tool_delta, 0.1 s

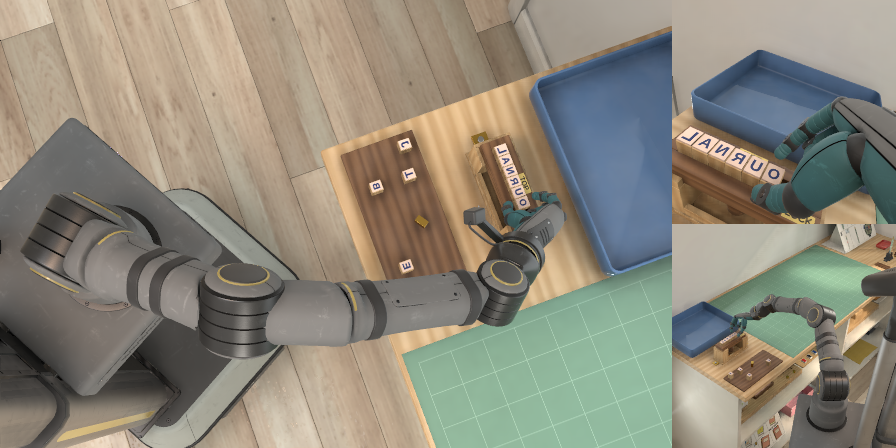R 251 1215 225, -15 85 50, 94 -3 33, 18, tips 13 18 104, 13 59 105, 6 38 55. Base. Camera 1319, -1 99 16, 100 1 0

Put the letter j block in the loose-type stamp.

R536475500500500500502t500500500i500502500m499500505 B500500500
